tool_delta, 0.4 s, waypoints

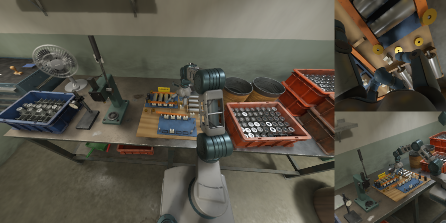R 122 647 635, 0 100 -1, 99 0 15, 84, tips 0 -126 135, 31 0 158, 0 -24 99, -31 0 158. Base. Head 4 50. Camera 1543, 0 77 64, 100 0 0

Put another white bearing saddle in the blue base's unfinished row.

R499499502500501499499t500500500i500500500m500500501r500500500
